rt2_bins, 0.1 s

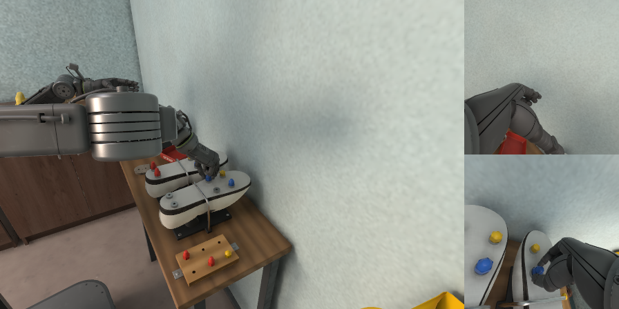R 564 -221 136, 0 0 -100, 80 -61 0, 5, tips 12 28 104, 13 53 105, 6 38 52, -9 36 47, -18 35 43. L 496 202 301, 51 -85 -9, -86 -52 2, 81, tips 13 10 103, 18 -89 104, 3 -89 105, -11 -90 102, -24 -88 86. Base. Camera 238 -736 592, 53 66 -53, 79 -61 3

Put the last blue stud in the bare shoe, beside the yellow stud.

0 128 128 128 128 128 146 234 128 127 128 128 128 128 128 128 128 128 128 128 128 128 128 128 128 128 128 128 128 0 128 128 128 128 128 128 128 128 128 128 128 128 128 128 128 128 128 128
